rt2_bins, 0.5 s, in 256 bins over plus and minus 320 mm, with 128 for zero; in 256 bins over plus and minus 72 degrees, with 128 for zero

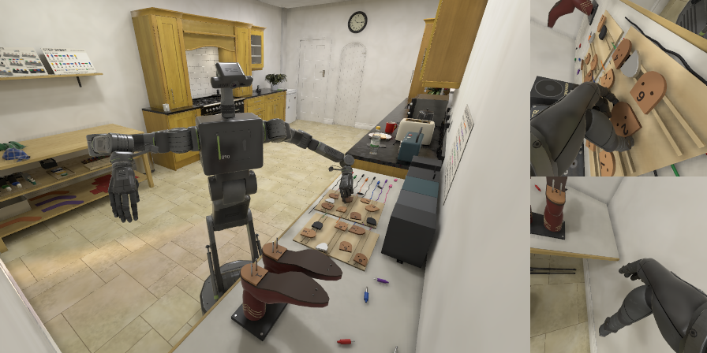R 297 -397 327, 0 0 -100, 100 1 0, 96, tips 15 -12 123, 21 106 124, 4 106 125, -13 107 122, -28 104 102. L 83 658 23, 29 21 -93, -62 78 -1, 45, tips 15 -6 124, 15 -88 125, 6 -44 74, -10 -40 66, -22 -39 59. Base. Camera 1094 -216 778, -85 30 -44, 34 94 0

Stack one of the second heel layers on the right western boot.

0 128 128 128 128 128 128 0 128 128 128 128 128 128 128 128 128 128 128 128 128 128 128 129 127 134 128 129 127 177 128 126 128 128 130 128 128 128 126 128 128 126 129 128 126 128 128 128
